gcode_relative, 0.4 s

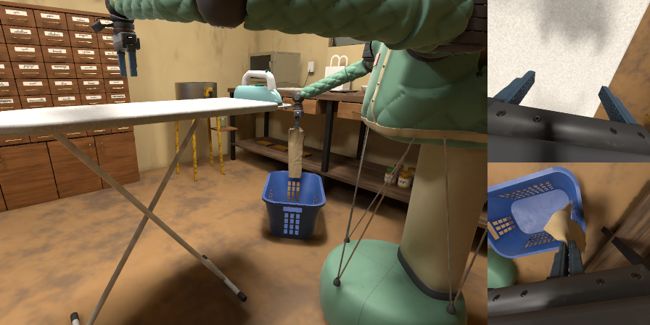R 345 -958 635, 0 0 -100, -8 -100 0, 4. L 998 70 991, 1 1 -100, 71 -71 0, 110. Camera 484 985 981, 12 -94 -31, -99 -12 0

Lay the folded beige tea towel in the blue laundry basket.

T1 G91 G1 X0.7 Y1.5 Z-94.1 A0.0 B0.0 C0.0 S0.0
T2 G91 G1 X0.0 Y-0.1 Z0.0
